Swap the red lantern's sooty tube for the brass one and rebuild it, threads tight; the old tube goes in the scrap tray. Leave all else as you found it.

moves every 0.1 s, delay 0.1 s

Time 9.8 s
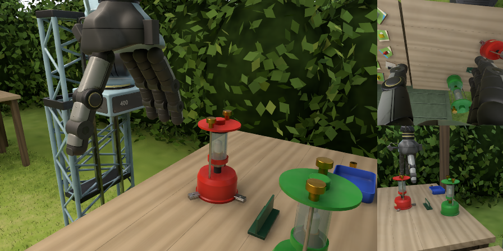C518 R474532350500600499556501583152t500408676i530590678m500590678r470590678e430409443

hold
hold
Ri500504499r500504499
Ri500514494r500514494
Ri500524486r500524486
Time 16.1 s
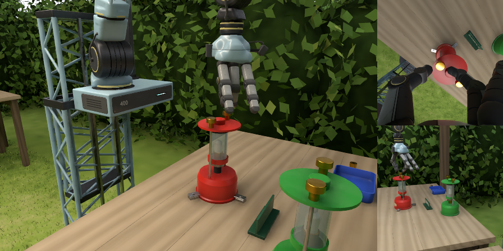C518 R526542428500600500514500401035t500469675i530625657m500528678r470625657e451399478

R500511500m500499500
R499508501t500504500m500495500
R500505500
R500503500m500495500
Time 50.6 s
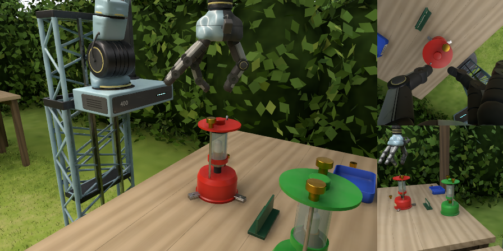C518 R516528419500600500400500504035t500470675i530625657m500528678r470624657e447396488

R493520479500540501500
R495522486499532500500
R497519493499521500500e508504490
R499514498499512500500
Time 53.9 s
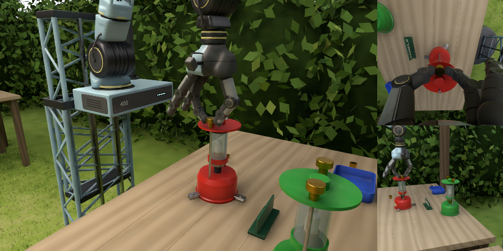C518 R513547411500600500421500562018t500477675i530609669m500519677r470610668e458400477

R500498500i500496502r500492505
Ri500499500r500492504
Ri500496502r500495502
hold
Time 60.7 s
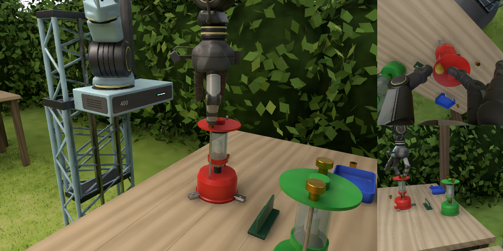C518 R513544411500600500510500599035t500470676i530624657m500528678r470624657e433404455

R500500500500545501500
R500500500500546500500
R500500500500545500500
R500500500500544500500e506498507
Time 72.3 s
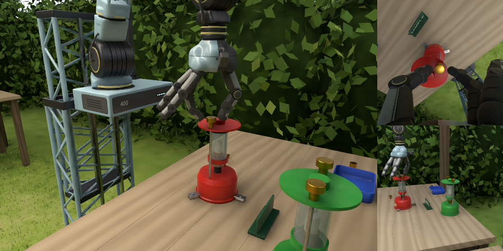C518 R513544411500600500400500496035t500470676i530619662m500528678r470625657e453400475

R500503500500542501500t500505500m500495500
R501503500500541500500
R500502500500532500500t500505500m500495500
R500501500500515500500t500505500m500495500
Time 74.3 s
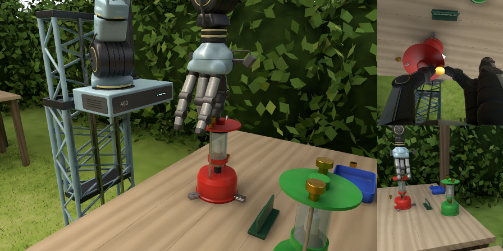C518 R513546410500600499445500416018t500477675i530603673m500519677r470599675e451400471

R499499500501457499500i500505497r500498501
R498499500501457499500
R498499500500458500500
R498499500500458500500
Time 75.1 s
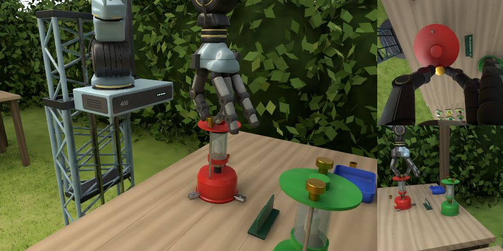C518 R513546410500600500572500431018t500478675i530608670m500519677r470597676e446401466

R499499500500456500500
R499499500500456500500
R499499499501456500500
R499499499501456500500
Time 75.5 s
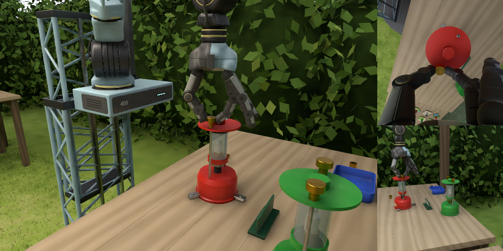C518 R513546411500600500600500491018t500478675i530608670m500519677r470597676e443401463

R498499500500456500500
R499499500500456500500e489503490
R499499499500456500500
R499499499500455500500
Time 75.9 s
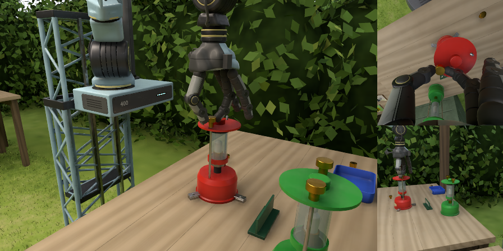C518 R513546411500600500583500556018t500478675i530608670m500519677r470597676e439402459

R499499500500454500500
R499499500500454500500
R499498500500454500500e486505485
R499498500500454500500
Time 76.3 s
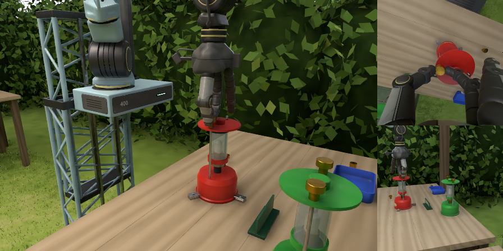C518 R513546411500600500536500593018t500478675i530608670m500520677r470597676e434404454

R499499500500453500500
R499498500500452500500
R499498500500452500500
R499498500500452499500
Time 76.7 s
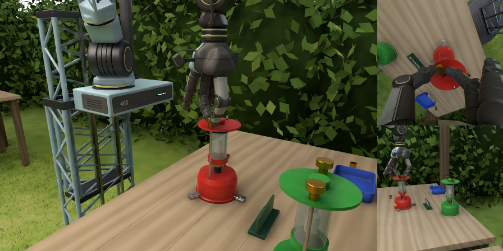C518 R513546411500600500465500594018t500478675i530608670m500519677r470597676e428408446

R498498500500451499500
R498497500500458500500e480516477
R499497500500477500500
R500497500e492506492
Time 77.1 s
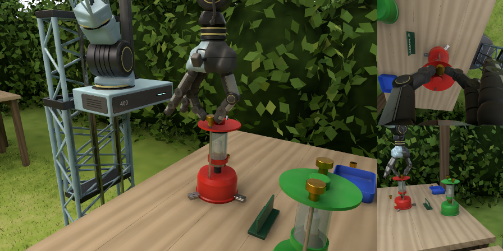C518 R513545411500600500411500545018t500478675i530608670m500519677r470597676e419413437

Re496503496
hold
hold
hold
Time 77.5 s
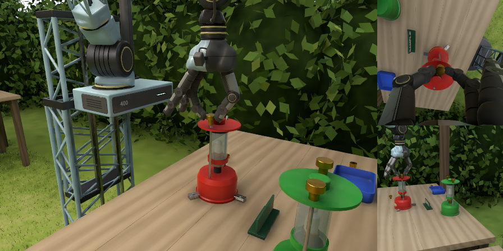C518 R513544410500600500410500543018t500478675i530608670m500519677r470597676e417415435

R499490500500502500500e493501500
R498480500500505500500e486501501
R493478501500511500500e488494510
R488483502500518501500e493487522
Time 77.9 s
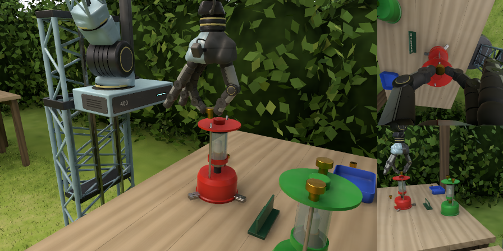C518 R512539410500600500413500549018t500478675i530608670m500519677r470597676e414415435

R481496504500525501500
R475510505500530500500
R472525504500531500500
R472536503500530500500e511490514
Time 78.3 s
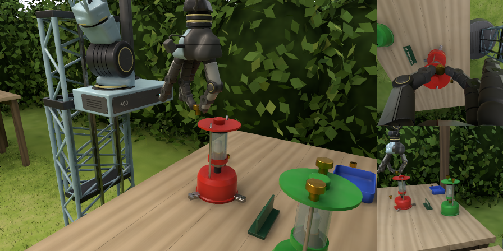C518 R503539412500600500439500579018t500478675i530608670m500519677r470597676e412409446

R474542503500527500500e515495506
R477544503500524500500
R480546503500522501500
R482547503500520501500
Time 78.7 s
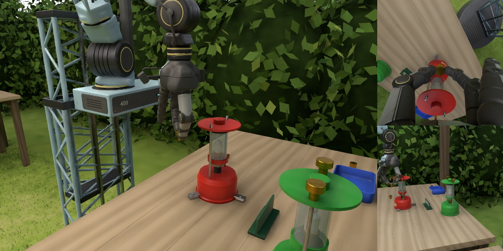C518 R492559413500600500475500597018t500478675i530608670m500519677r470597676e417407448

R486548502500517500500
R488548502500515500500
R491548502499513500500
R494547502499510501500
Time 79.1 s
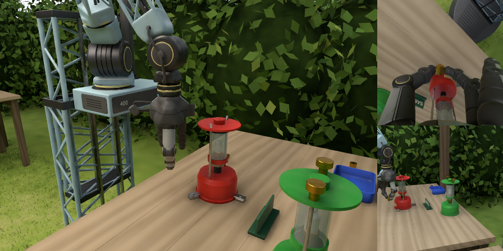C518 R486580414500600501500499600018t500478675i530608670m500519677r470597676e425413437

R496539501499507501500
R498530500499505500500
R499520500
R500513500500501500500t500521491m500467484
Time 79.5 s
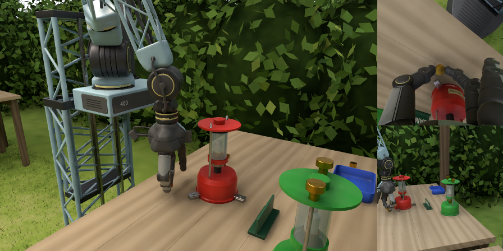C518 R484595415500600500510500599018t500478675i530608670m500519677r470597676e438421428

R500507500t500507498m500488496
R500504500t500499500m500500501
Rm500500499
Rm500500499
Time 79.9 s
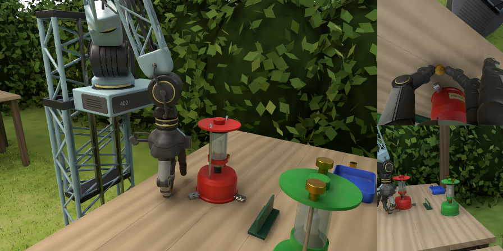C518 R484599415500600500511500599020t500477676i530608670m500521678r470597676e442423425

Rt500500499m500500499
Rt500498500m500502500
Rt500493500i500505496m500506500r500509495
Rt500492500i500511492m500507500r500516490
Rt500495500m500505500r500516490
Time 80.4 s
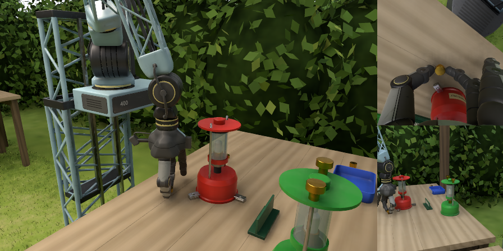C518 R484599415500600500511500599027t500474675i530608670m500524678r470599675e442423425

R500498500t500499500i500508494m500502500r500516489
R500490500i500505496r500513490
R500483500i500505496r500509493
R500482500i500505495r500505496
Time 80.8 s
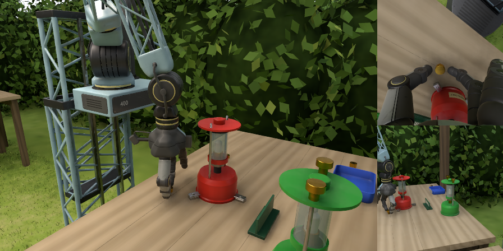C518 R485599415500600500511500599036t500469676i530617664m500529678r470617663e441422426

R500486500i500505495r500502498
R500493500i500505496
Ri500505496r500501499
Ri500505496r500504496
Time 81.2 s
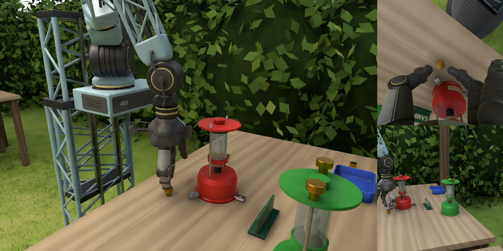C518 R484592415500600500511500599036t500470675i530620661m500529678r470622660e436419430

hold
Rt500499501m500501501
Rt500488505m500512504r500504496
Rt500466507m500533506
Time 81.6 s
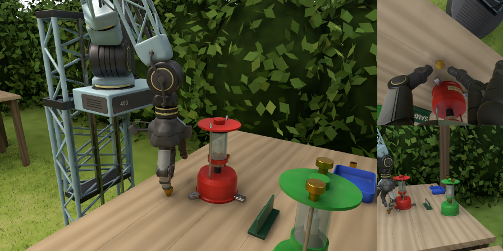C518 R484592415500600500511500599036t500469676i530624657m500529678r470622660e436419430

Rt500452503m500545502
Rt500451496m500545496
Rt500468494m500531494
Rt500481494
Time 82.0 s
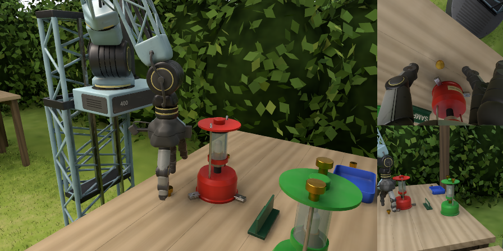C518 R484592415500600500511500599125t500426682i530625657m500574682r470622660e436419430

Rt500490496
Rt500495498
R500497500t500501499m500498500r500503497
R500488500t500506500m500494500
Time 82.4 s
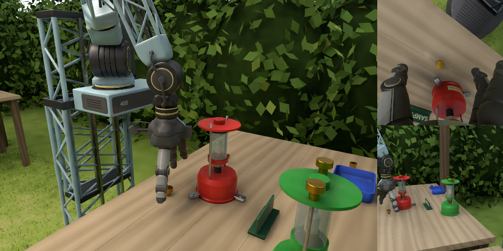C518 R484592415500600500511500599152t500408676i530625657m500590678r470622660e436419430

R500476500t500508500m500491500
R500463500t500509500m500490500
R500454500t500510500m500490500e471479532
R500450501500503500500t500509499m500490499e473477538
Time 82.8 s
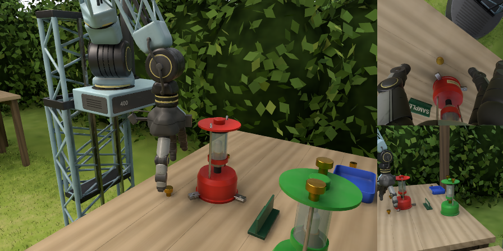C518 R485582414500600500511500599140t500416676i530625657m500580679r470621660e429413437

R502448500500507500500t500507499m500490499e481477543
R506448500501512500500t500506500m500490500e491478546
R511449501501519500500t500507500m500490500e500480547
R517452502501526500500t500508500m500489500
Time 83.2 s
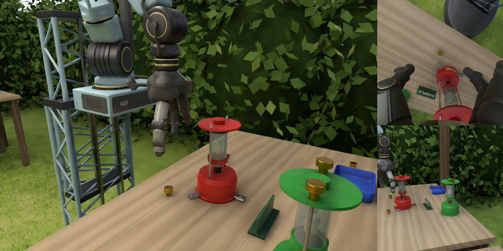C518 R485559415500600500521500598118t500426676i530625657m500567678r470621660e421403456

R523457503501532500500t500509500m500489500
R528466503500536500500t500509500m500489500
R530474503500538500500t500509499m500489498
R530482504501537500500t500509500m500488493
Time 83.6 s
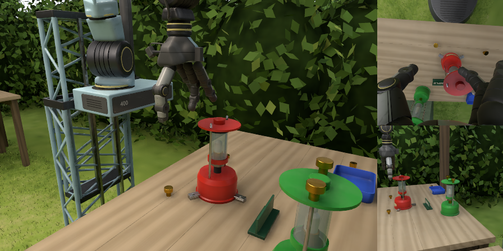C518 R493542416500600500557500582098t500434676i530625657m500555678r470621660e427397473

R530489504501535500500t500509500m500489488
R529496503500534500500t500509500m500490485
R527501503500533500500t500509500m500496493
R525503503500533500500t500509495m500496494
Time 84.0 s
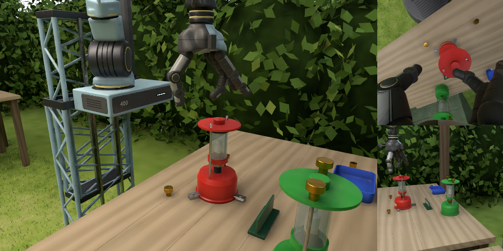C518 R508535418500600500594500533069t500445676i530625657m500537666r470621660e433397472

R523507503500533500500t500510490m500497497e512505485
R520512503500531500500t500511486m500497498
R512514502500523500500t500511486
R506512501500514500500t500503493
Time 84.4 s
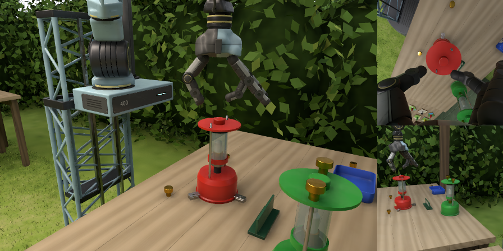C518 R517538419500600500599500490054t500456670i530625657m500533660r470621660e439400466

R502508501499507499500t500501497
R500506500t500500499
R499504500t500502499
Rt500501503i500498501m500496499r500503497
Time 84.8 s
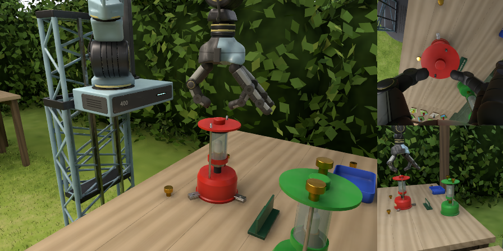C518 R519543419500600500596500471046t500463658i530625657m500533660r470621660e441401464

R500500500t500499502i500499500m500500499r500504496
Rt500500499m500499500r500504496
Rt500501498i500502499m500502500r500503497
Ri500501500m500501501
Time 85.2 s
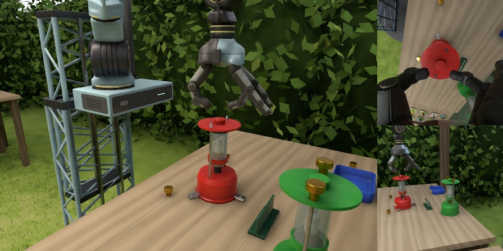C518 R519543419500600500596500471044t500464659i530623657m500531659r470620661e441401463

Rr500503497
Ri500499501r500503497
Rr500503497
R501505501r500506494
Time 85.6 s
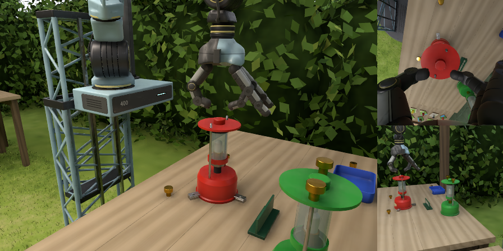C518 R519543419500600500596500471044t500465658i530625657m500532660r470618663e441401463

R502510502
R501515502
R500518501
R500516500
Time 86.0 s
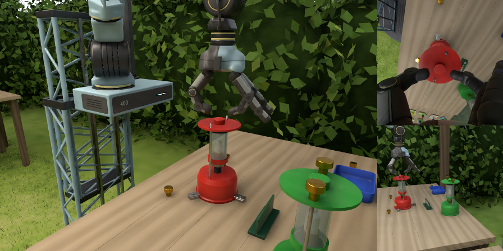C518 R520547420500600500596500471044t500465658i530625657m500532660r470619662e443402461

R500512499t500499500m500498500
R500508500t500503500m500495500
R499506500m500495500
Rm500495500
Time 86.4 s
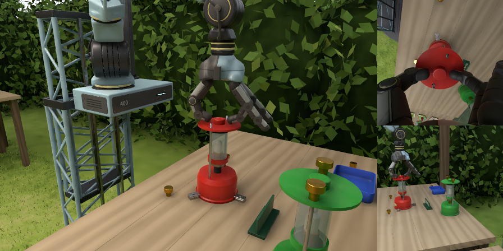C518 R520553420500600500596500471040t500466658i530625657m500529660r470619662e445404457

Rt500505500m500495500
Rt500505500m500495500
Rt500505500m500495500
Rt500504500m500501500
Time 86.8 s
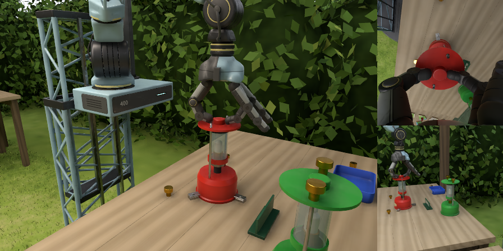C518 R520554420500600500596500471030t500470658i530625657m500524660r470619662e445404457

Rt500504500m500501500
Rt500504500
Rt500504500
Rt500504497i500499501m500491496r500505496
Rt500510494i500495504m500480490r500501499
Rt500515491i500492507m500471483r500497503
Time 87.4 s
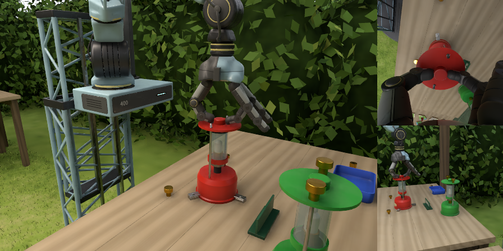C518 R520554420500600500596500471026t500475658i530624657m500525660r470619662e445404457

Ri500493506m500473485r500493506
Rt500517492i500492506m500472485r500493505
R501499500i500491506r500493505
R500497500i500493505m500472484
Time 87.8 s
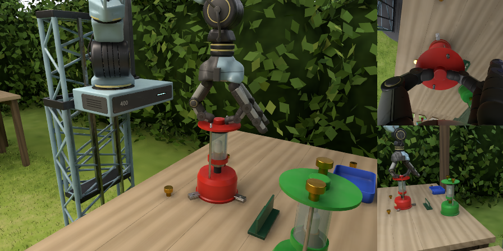C518 R520554420500600500596500471024t500475657i530617664m500523659r470615665e445404457

R500496500t500517491i500492505
R500494500i500492505r500501499
R500488500
R501481500
